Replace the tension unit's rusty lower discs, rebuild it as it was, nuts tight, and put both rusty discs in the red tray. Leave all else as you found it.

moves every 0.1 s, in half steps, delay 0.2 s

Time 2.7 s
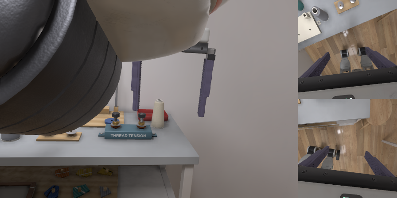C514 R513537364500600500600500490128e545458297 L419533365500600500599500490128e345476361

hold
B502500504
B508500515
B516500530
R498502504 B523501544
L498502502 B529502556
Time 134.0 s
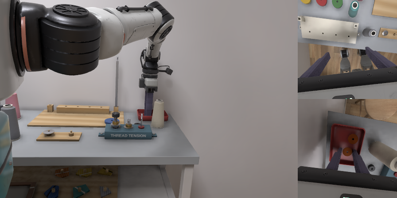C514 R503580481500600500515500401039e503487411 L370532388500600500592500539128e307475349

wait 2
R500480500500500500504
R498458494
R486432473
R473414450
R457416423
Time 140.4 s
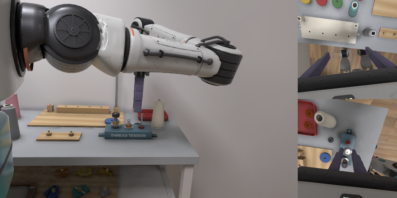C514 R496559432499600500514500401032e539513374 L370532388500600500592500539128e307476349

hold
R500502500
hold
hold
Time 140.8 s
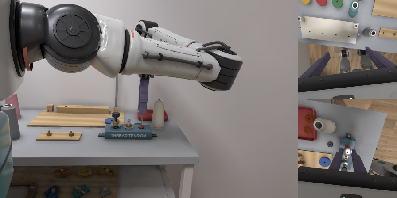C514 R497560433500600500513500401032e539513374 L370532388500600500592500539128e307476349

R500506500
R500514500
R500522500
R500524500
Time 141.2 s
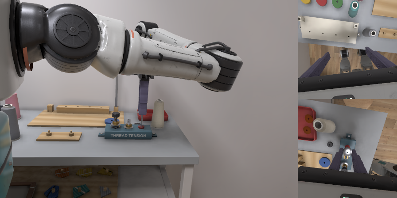C514 R497561433500600500513500401032e539514374 L370532388500600500592500539128e307476349

R500522500
R502518500
R500510500
hold
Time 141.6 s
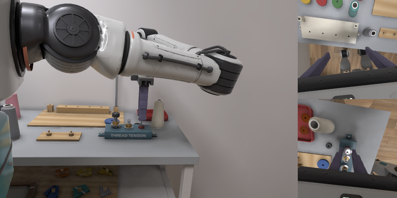C514 R498566433500600500513500401032e539516373 L370532388500600500592500539128e307476349

hold
hold
R500508500e502494498
R500518500
R500524498
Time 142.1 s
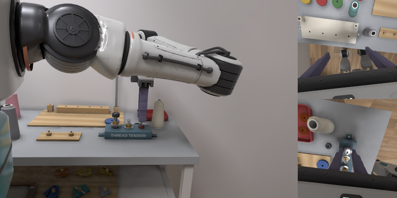C514 R497566433500600500513500401032e539516373 L370532388500600500592500539128e307476349

R500524500
R502518500
R500512500500500500511
hold
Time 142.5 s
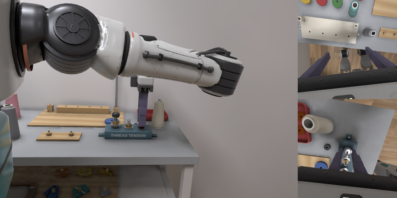C514 R498572433500600500513500401032e540516372 L370532388500600500592500539128e307476349

R500502500
hold
hold
hold
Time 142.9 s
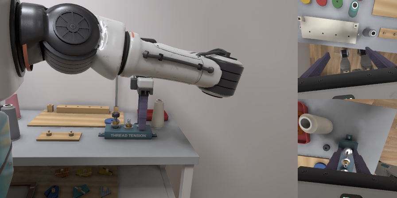C514 R498573433500600500513500401043e540517371 L370532388500600500592500539128e307476349

R488500499
R472500498
R458500497
R452502495
R464504494
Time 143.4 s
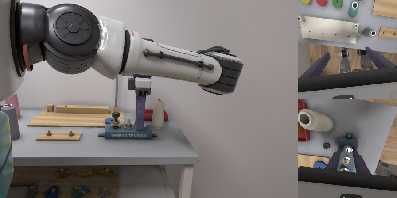C514 R493573432500600500513500401043e539511374 L370532388500600500592500539128e307476349

R478504495
hold
hold
R500500502500500500482
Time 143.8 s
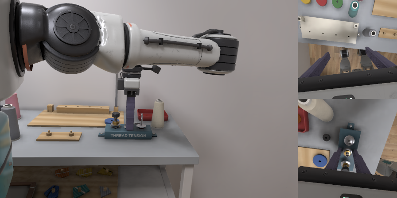C514 R487574431500600500513500401043e539505377 L370532388500600500592500539128e307476349

hold
R500500500
hold
hold
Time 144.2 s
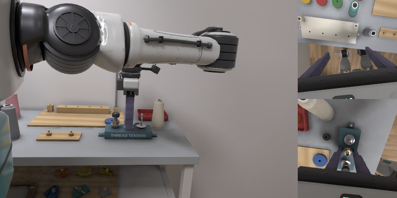C514 R486574431500600500513500401043e538504377 L370532388500600500592500539128e307476349

hold
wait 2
R500490500500500500504
R500476500
R498458500
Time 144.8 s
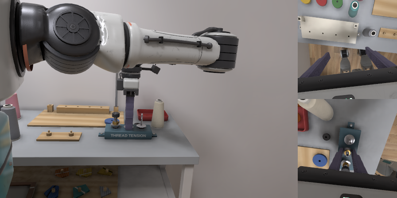C514 R486574431500600500513500401031e538504377 L370532388500600500592500539128e307476349

R500444500
R500440500
R502448500
R508464499
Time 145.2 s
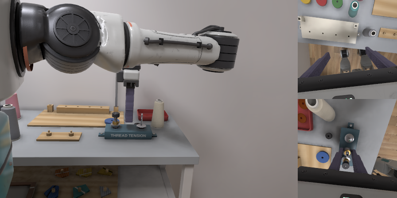C514 R486563431500600500513500401032e538502378 L370532388500600500592500539128e307476349

R518482501
R536496506
R549504507
R542512505
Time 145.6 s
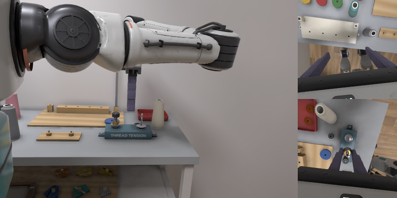C514 R489557432500600500513500401032e539506377 L370532388500600500592500539128e307476349

R530516504
R516512501
R504504500
hold
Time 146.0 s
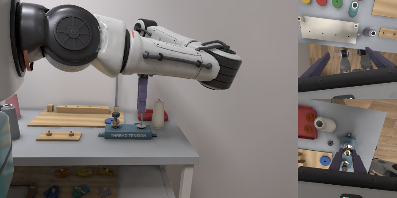C514 R497559433500600500513500401032e539514374 L370532388500600500592500539128e307476349

hold
R500508500
R500514500
R500522500
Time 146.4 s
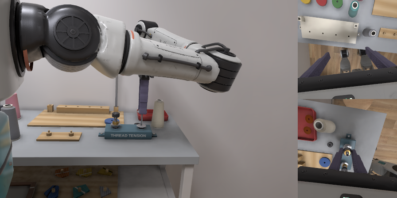C514 R498560433500600500513500401032e539514374 L370532388500600500592500539128e307476349

R500524500
R500522500
R498518500
hold
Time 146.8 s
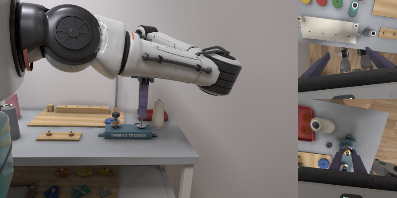C514 R498564433500600500513500401032e539516373 L370532388500600500592500539128e307476349

R500502500
hold
hold
R500512500
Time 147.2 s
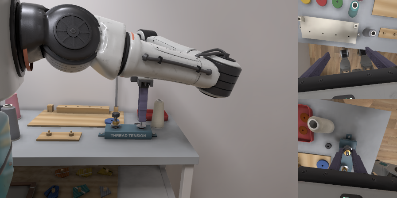C514 R497566433500600500513500401032e539517373 L370532388500600500592500539128e307476349

R500524500
R500524500
R500518500500500502511e502502494
R500510500
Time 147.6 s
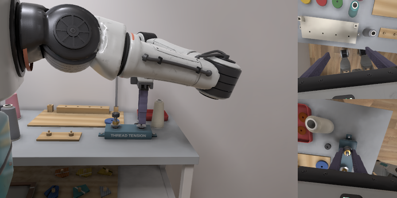C514 R497569433500600500513500401032e539518373 L370532388500600500592500539128e307476349

hold
hold
hold
hold
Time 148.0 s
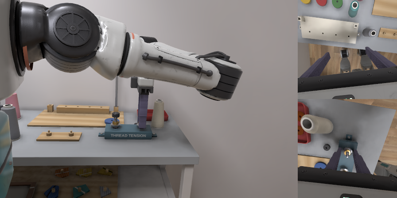C514 R497571433499600500513500401043e539518372 L370533388500600500592500539128e307475349

R500480500500498500500
R500458500500494500500
R500442500500476498500
R500440502500454500497
R497462510500428500500
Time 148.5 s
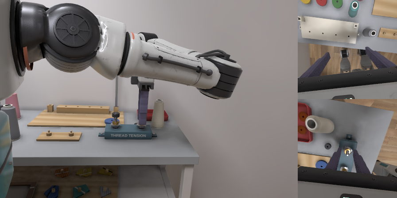C514 R497567433499600500515500401043e539517372 L370532388500600500592500539128e307475349

R494486526500408500500
R490498557500400500500
R485500581500400500500e465362552
R483504581502400500500
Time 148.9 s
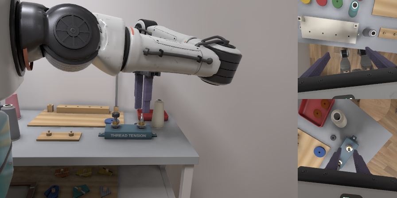C514 R497558435500600500562500421043e539508376 L370532388500600500592500539128e307475349

R482518565502402502500
R492546539502418502500
R497572514502438502500
R500574502502464502500
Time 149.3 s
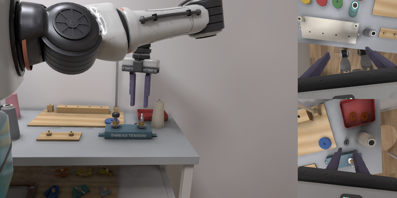C514 R493561453501600499600499493040e529484389 L370532388500600500592500539128e307475349

R500556500500486502500
R500530500
R500510500502500500500
hold
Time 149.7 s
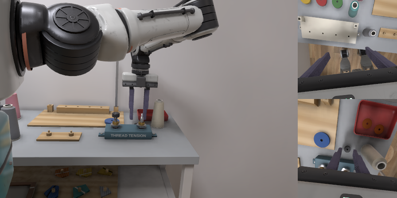C514 R493574453500600499599500516040e528486390 L370532388500600500592500538128e307475349

hold
R500510500
R500520500
R502524500
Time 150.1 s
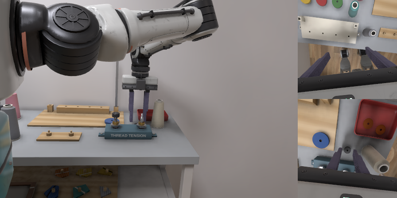C514 R493576453500600500599500516040e528486391 L370532388500600500592500539128e307475349

R500522500
hold
R500504500
hold
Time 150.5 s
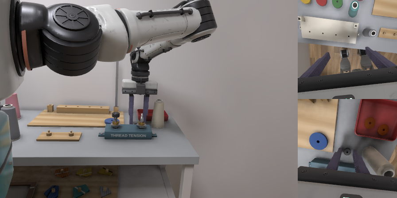C514 R493580453500600500599500516040e527487391 L370532388500600500592500539128e307475349

R500500500500500500474
hold
hold
hold
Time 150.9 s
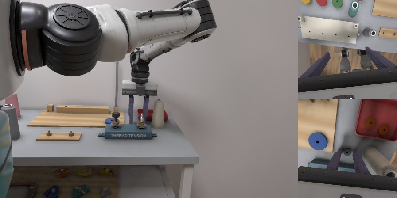C514 R493581453500600500599500516040e527487392 L370532388500600500592500539128e307475349

hold
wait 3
R500482500
R500460500
R500432500500496500500e509496487
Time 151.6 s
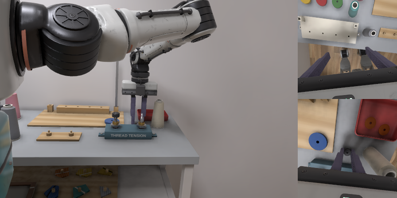C514 R493581453500600500599500516025e527487392 L370532388500600500592500539128e307475349

R500414496498490500500
R503414482498482500500
R508426463500478498500
R516456433500476498500
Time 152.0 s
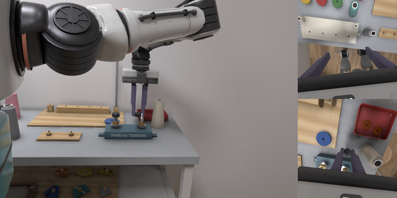C514 R493567453500600500598500520025e530486388 L370532388500600500592500539128e307475349

R520484410498478500500
R517508423498484500500
R511520447498490498500
R506516472
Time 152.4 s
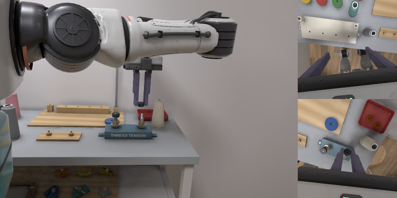C514 R496556438499600501593500538025e539508376 L370532388500600500592500539128e307475349

hold
R500504500498500500500
hold
R500500500
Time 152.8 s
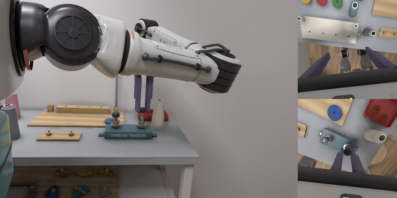C514 R498558433500600501591499541025e539514374 L370532388500600500592500539128e307475349

R500500498
R500508498
R500514500
R500516500
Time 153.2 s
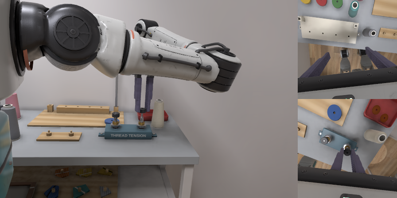C514 R498559433500600500591500541025e539514374 L370532388500600500592500539128e307475349

R500516500
hold
hold
R500502500
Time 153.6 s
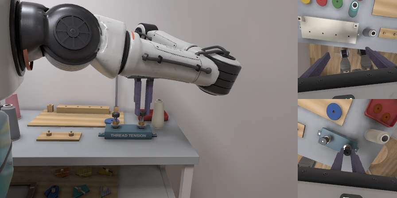C514 R497562433500600500591500541024e539516374 L370532388500600500592500539128e307475349

hold
R500502500500506500500e500492502
R500502500500548500500e502496498
R500502500500594500500
R500502500500614500500
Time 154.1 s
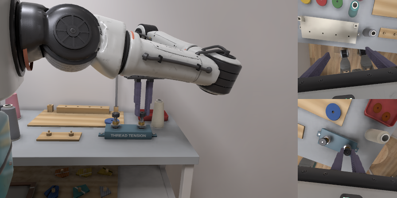C514 R497562433500600500597500526024e539515374 L370532388500600500592500539128e307475349

R500502500500616500500
R500502500500616500500
R500502500500618500500
R500502500500618500500
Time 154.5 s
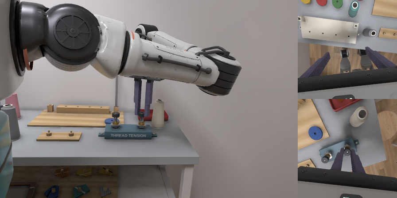C514 R497562433500600500588500452024e539516374 L370532388500600500592500539128e307475349

R500502500500618500500e500500500
R500502500500616500500
R500502500500616500500
R500502500500618500500
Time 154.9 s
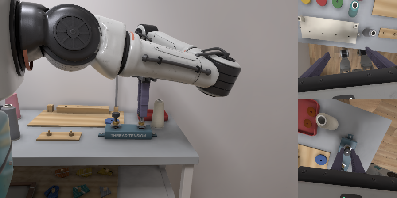C514 R497562433500600500517500402024e539516374 L370533388500600500592500539128e307475349

R500502500500618500500
R500502500500616500500
R500502500500616500500e502496498
R500502500500618500500
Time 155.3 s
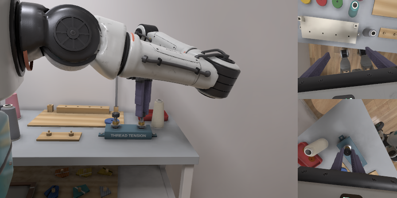C514 R497562433500600500426500432024e539518374 L370532388500600500592500539128e307475349

R500502500500618500500e502486500
R500502500500616500500
R500502500500616500500
R500502500500618500500
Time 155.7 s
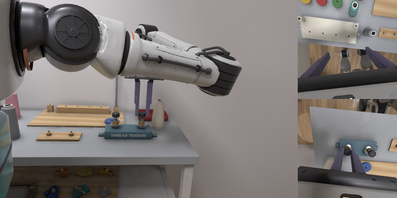C514 R497562433500600500400500504024e539516373 L370532388500600500592500539128e307475349

R500502500500618500500
R500502500500616500500
R500502500500616500500e500492502
R500502500500618500500
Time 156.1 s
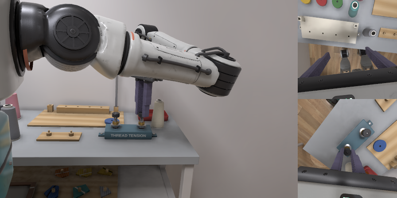C514 R497562433500600500449500586024e539516374 L370532388500600500592500539128e307475349

R500502500500618500510
R500502500500616500500
R500502500500600500500
R500500500500518500500
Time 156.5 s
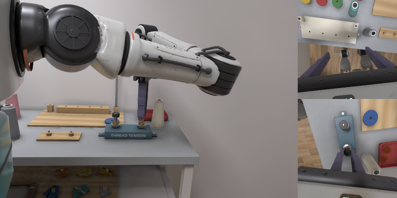C514 R497563433500600500535500594033e539516374 L370532388500600500592500539128e307476349

R500498500500430500500
R500498500500390500500
R500498502500382500500
R500498502500382500500
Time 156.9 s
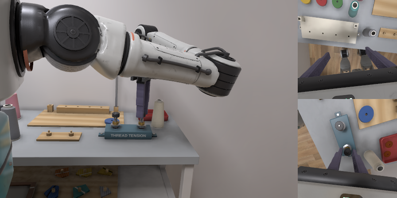C514 R497563433500600500518500598034e539516374 L370532388500600500592500539128e307476349

R500500500500382500500
R500500500500382500500
R500500500500384500500
R500500500500384500500e502494498
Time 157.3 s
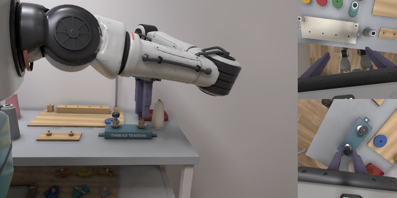C514 R498562433500600500434500575034e539516374 L370532388500600500592500539128e307476349

R500500500500382500500
R500500500500382500500
R500500500500382500500
R500500500500382500500
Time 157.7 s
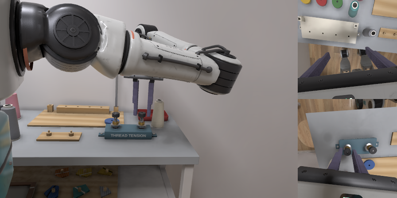C514 R497562433500600500401500485034e539515373 L370532388500600500592500539128e307475349

R500500500500382500500
R500500500498382500500
R500500500498382500500
R500500500500384500500
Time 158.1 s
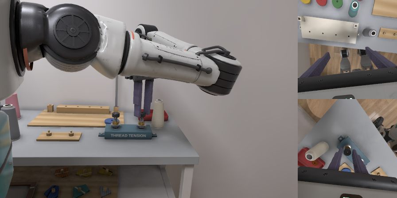C514 R497562433500600500441500419034e539515373 L370532388500600500592500539128e307475349

R500500500500384500500
R500500500500382500500e504492496
R500500500500382500500
R500500500500382500500
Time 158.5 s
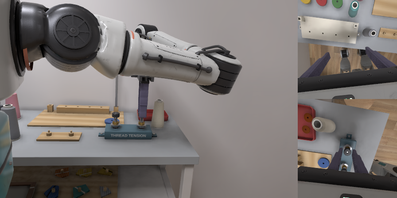C514 R497562433500600500537500407034e539514373 L370532388500600500592500539128e307475349

R500500500500382500500
R500500500498382500500
R500500500498384500479
R500500500500384500500
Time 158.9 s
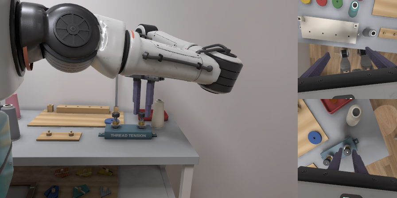C514 R497562433500600500596500471034e539514373 L370532388500600500592500539128e307475349

R500502500500398500500
R500500500500482500500
R500500500500570500500
R500500500500610500500
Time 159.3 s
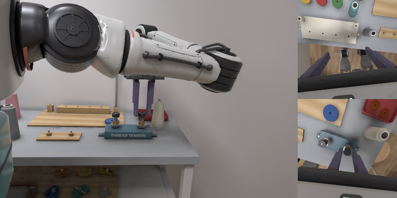C514 R497562433500600500596500527025e539514374 L370532388500600500592500539128e307475349

R500500500500618500500
R500500500500618500500e500498500
R500500500500618500500
R500500500500618500500
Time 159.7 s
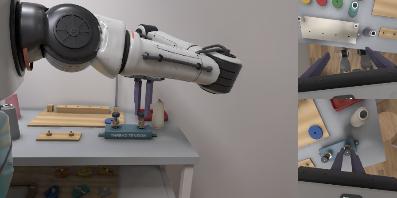C514 R497562433500600500583500444024e539514373 L370532388500600500592500539128e307475349

R500500500500618500500
R500500500500618498500
R500500500500616498500
R500500500500616500500e502496498
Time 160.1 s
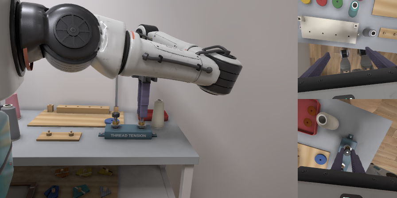C514 R498562433500600500508500400024e539515373 L370532388500600500592500539128e307475349

R500500500500618500500
R500500500500618500500
R500500500500618500500
R500500500500618500500
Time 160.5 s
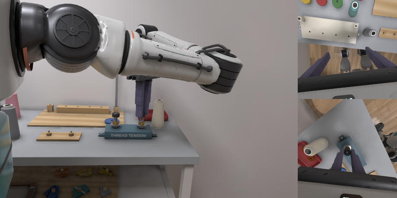C514 R497563433500600500428500431024e539515373 L370532388500600500592500539128e307476349

R500500500500618500500
R500500500500618500500
R500500500500618500500
R500500500500618500500
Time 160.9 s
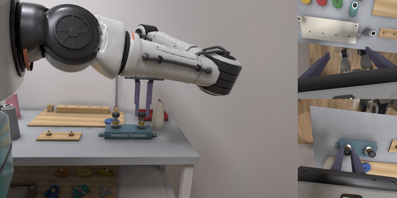C514 R497563433500600500401500514024e539516373 L370532388500600500592500539128e307476349

R500500500500618500500e502494498
R500500500500618500500
R500500500500618500500
R500500500500616500500
